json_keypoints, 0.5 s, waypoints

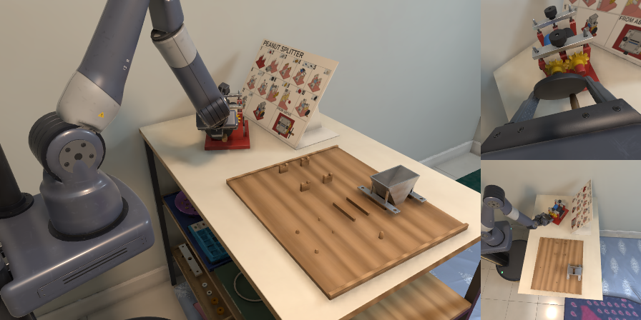R 521 141 944, 51 62 -60, 77 -64 -1, 90. Base. Camera -72 -687 1423, 54 67 -51, 76 -65 -3
{"arm": {"points": [459.7, 66.5, 1015.7, 478.3, 176.2, 944.6, 563.2, 105.9, 943.9]}, "base": [0.0, 0.0, 0.000]}

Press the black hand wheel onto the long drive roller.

{"arm": {"points": [463.6, 71.7, 1015.0, 486.3, 178.3, 944.0, 563.6, 113.9, 943.3]}}
